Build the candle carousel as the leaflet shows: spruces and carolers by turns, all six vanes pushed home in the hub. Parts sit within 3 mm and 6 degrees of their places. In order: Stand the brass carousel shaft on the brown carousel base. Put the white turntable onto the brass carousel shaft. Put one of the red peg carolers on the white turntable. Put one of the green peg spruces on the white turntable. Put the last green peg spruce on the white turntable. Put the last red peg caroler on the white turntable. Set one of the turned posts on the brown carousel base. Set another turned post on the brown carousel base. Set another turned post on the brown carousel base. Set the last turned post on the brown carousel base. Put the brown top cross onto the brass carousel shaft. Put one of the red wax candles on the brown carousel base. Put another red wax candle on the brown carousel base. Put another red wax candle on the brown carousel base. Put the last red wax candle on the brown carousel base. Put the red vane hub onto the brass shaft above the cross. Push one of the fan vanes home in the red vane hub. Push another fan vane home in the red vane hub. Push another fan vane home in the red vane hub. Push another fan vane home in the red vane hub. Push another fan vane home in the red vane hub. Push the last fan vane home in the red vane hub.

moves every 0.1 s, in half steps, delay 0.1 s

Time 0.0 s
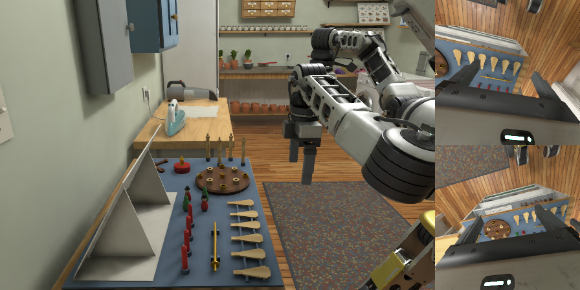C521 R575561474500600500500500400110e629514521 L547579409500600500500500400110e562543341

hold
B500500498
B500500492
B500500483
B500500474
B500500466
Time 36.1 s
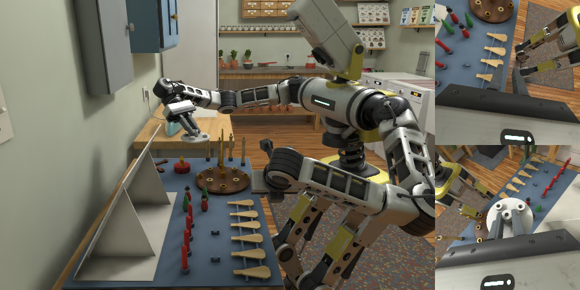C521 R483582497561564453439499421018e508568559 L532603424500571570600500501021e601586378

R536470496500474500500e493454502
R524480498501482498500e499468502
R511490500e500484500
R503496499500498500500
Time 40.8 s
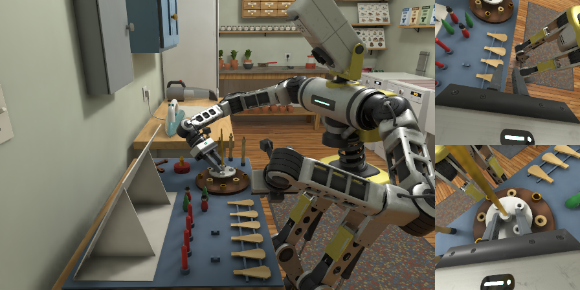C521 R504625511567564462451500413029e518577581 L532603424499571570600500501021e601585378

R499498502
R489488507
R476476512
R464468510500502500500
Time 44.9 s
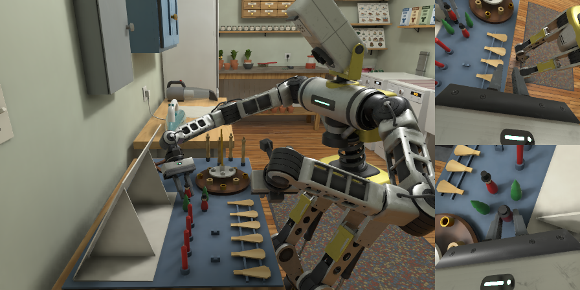C521 R473632474534575443414500448023e510578552 L532603424499571570600500501021e601585378

R541452567500472500500
R551454579500466500500
R555458587501462498500e511476568
R556464590501462498500e511478562
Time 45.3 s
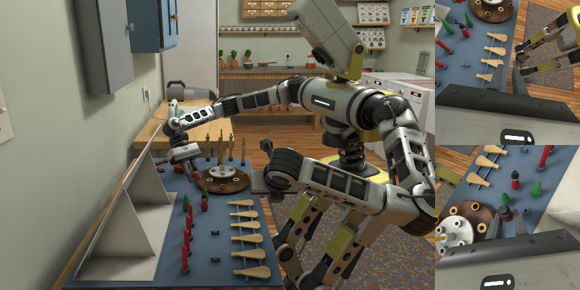C521 R482622489544575451427499432023e511574567 L532603424499571570600500501021e601586378

R553480586499464497500e515486557
R549496579499466497500
R539506562501474498500
R527508542501482498500
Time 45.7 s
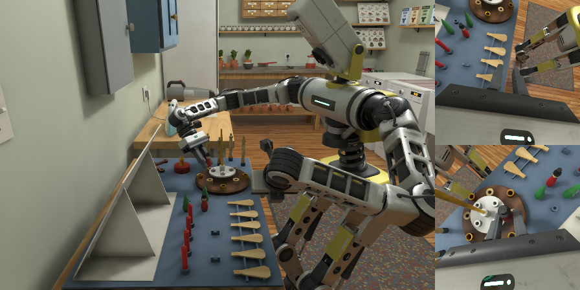C521 R493618507556575463446499416023e514572577 L532603424499571570600500501021e601586378

R513506522501490498500
hold
hold
hold
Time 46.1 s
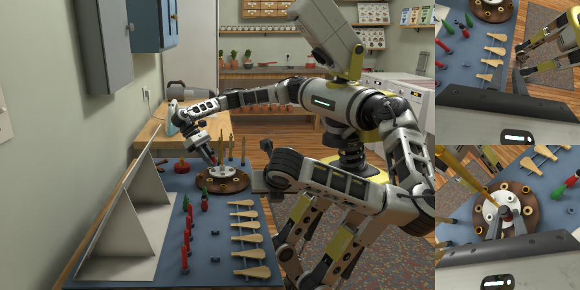C521 R495619511558574467451500413023e515572579 L532603424499571570600500501021e601586378

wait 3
R500510500499498502500
R502520501499496504500
R502524501
R500520500
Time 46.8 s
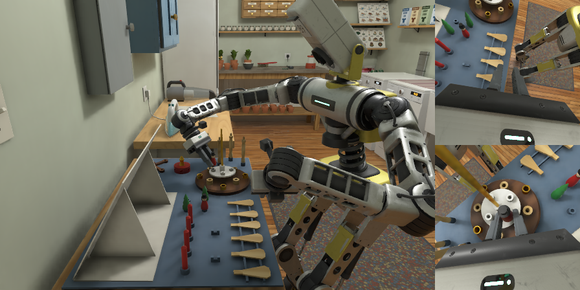C521 R495622511558575468452499412023e515573578 L532603424499571570600500501021e601586378

R500516500
R501514498
hold
R500504500
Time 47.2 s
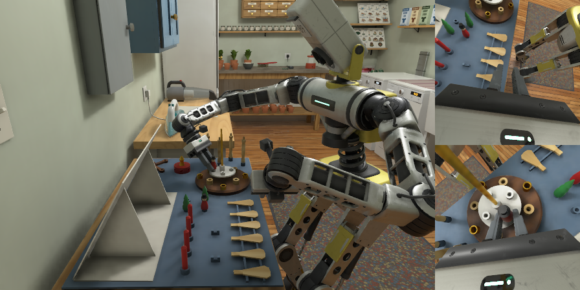C521 R495625510558575468452499412023e515574578 L532603424499571570600500501021e601586378

hold
hold
hold
R500500500500500500515
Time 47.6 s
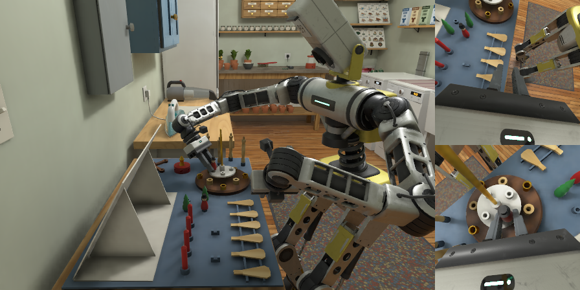C521 R495625511558575468452499412023e515574578 L532603424499571570600500501021e601586378

R500500500500498500510
hold
R500500500500500500500
R497498501
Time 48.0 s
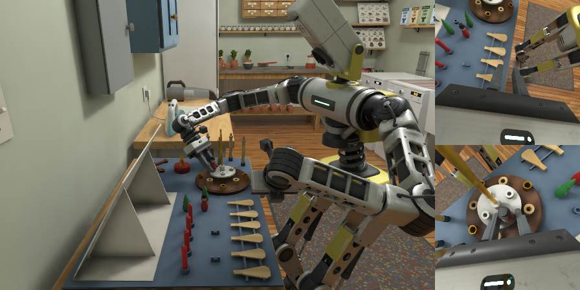C521 R495626511558575468453499412033e515575578 L532603424499571570600500501021e601586378

R485490507
R469480510
R456472509500502500500
R448468502500506500500
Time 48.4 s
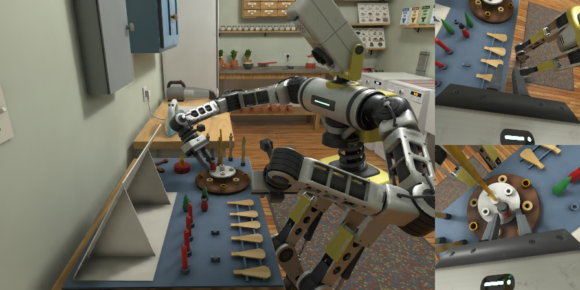C521 R491623512558575468452499412033e513573575 L532603424499571570600500501021e601586378

R442472472500514500500
R442478439500522500500
R450484417500530500500
R464490407500536500500
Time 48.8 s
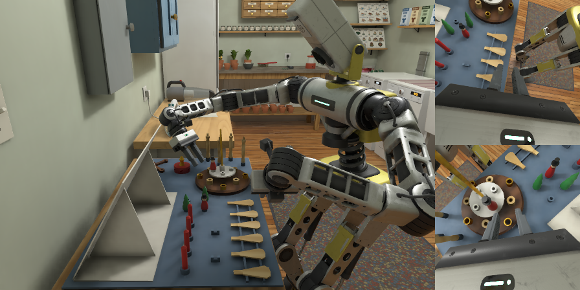C521 R480618506555575462444499417033e510571566 L532603424499571570600500501021e601586378

R493500405500538500500
R520510407500538500500
R541518415500534500500
R549522427500530500500e509514522
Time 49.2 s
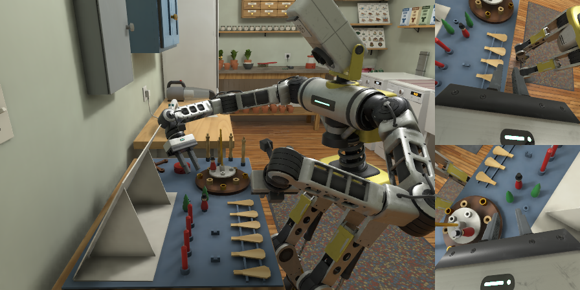C521 R478617487544575450425499434033e509573561 L532603424499571570600500501021e601586378

R544518446500524500500
R531512464498516499500
R517506483498508499500
hold
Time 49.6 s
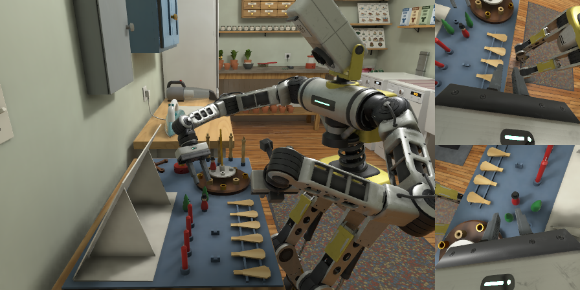C521 R487621474534574442414500449033e511575564 L532603424499571570600500501021e601586378

hold
hold
hold
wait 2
R500522500500500500506
